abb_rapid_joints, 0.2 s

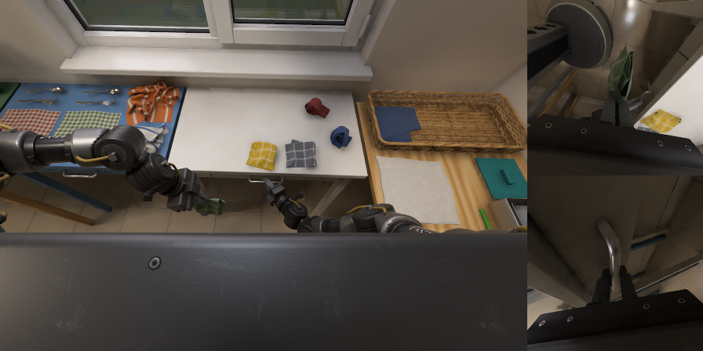R joints 26 8 -112 49 49 -13 -27, 481 -10 712, 80 50 -34, -29 -18 -94, 16. L joints 61 48 -96 127 -57 -26 67, 332 190 899, 0 -35 -94, 100 0 -1, 3. Torso joints 862. Base. Head 0 64. Camera 113 0 1536, 43 0 -90, 0 -100 0
T_ROB_R: MoveAbsJ [26.2,7.9,-112.0,49.0,49.4,-12.9,-26.5], vmax, fine, tool0;
T_ROB_R: g_MoveTo 16.4;
T_ROB_L: MoveAbsJ [61.1,47.9,-96.4,127.2,-56.8,-25.6,66.7], vmax, fine, tool0;
T_ROB_L: g_MoveTo 3.2;
Set_torso [861.7];
Set_base [0.0,0.0,0.0];
Set_head [0.1,64.2];

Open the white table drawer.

T_ROB_R: MoveAbsJ [26.5,8.1,-112.1,49.5,49.7,-12.9,-27.1], vmax, fine, tool0;
T_ROB_R: g_MoveTo 10.4;
T_ROB_L: MoveAbsJ [61.0,48.0,-96.4,127.3,-56.7,-25.7,66.6], vmax, fine, tool0;
T_ROB_L: g_MoveTo 3.6;
